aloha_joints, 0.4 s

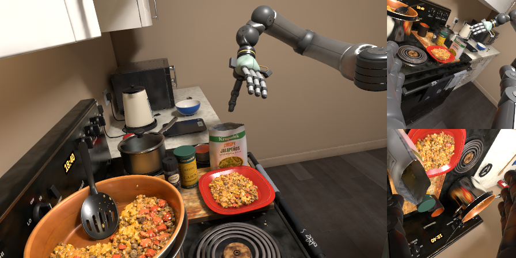R joints 81 134 -54 118 -71 40 34, 292 -554 1177, 63 24 -74, 31 80 52, 126, tips 0 -75 145, 23 74 147, 0 74 147, -23 74 147. L joints 123 65 -124 117 13 42 -149, 484 66 1259, -1 -100 -7, -93 -1 36, 126, tips 0 76 145, 23 -74 147, 0 -74 147, -23 -74 147. Torso joints 716. Camera 974 -184 1425, -69 -60 -39, -61 78 -12
[2.146, 1.135, -2.164, 2.038, 0.229, 0.738, -2.595, 1.00, 0.000, 0.076, 0.145, 0.023, -0.074, 0.147, 0.000, -0.074, 0.147, -0.023, -0.074, 0.147, 1.412, 2.341, -0.937, 2.063, -1.231, 0.696, 0.599, 1.00, 0.000, -0.075, 0.145, 0.023, 0.074, 0.147, 0.000, 0.074, 0.147, -0.023, 0.074, 0.147, 0.716]

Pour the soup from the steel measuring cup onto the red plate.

[2.145, 1.135, -2.165, 2.038, 0.229, 0.738, -2.596, 1.00, 0.000, 0.076, 0.145, 0.023, -0.074, 0.147, 0.000, -0.074, 0.147, -0.023, -0.074, 0.147, 1.342, 2.351, -0.926, 2.058, -1.230, 0.605, 0.030, 1.00, 0.000, -0.075, 0.145, 0.023, 0.074, 0.147, 0.000, 0.074, 0.147, -0.023, 0.074, 0.147, 0.717]
